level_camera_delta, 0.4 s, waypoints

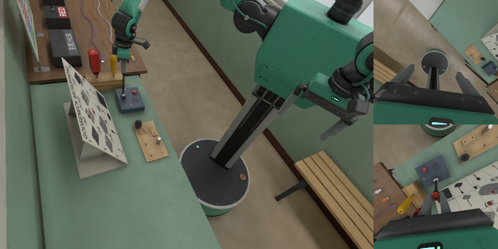R -133 632 789, 1 100 1, 14 1 -99, 20. L 396 331 341, 0 100 0, -85 0 52, 110. Base. Camera 866, 19 76 63, 97 -25 0

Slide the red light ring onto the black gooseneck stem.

R501511501500500500480 L500500500 B500500500
